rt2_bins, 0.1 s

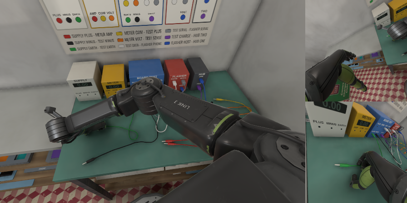R 510 30 0, 19 8 -98, 39 -92 0, 20, tips 17 22 106, 17 70 107, 7 44 74, -10 40 66, -22 39 59. L 333 328 258, 0 0 -100, -100 0 0, 96, tips 15 12 123, 21 -106 124, 4 -106 125, -13 -107 122, -28 -104 102. Base. Head -29 49. Camera 90 -35 576, 57 -32 -76, -49 -87 0

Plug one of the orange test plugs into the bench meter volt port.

0 127 128 137 128 128 128 204 128 129 128 128 128 128 128 128 128 128 128 128 128 128 128 128 128 128 128 128 128 0 128 128 128 128 128 128 128 128 128 128 128 128 128 128 128 128 128 128 128 128
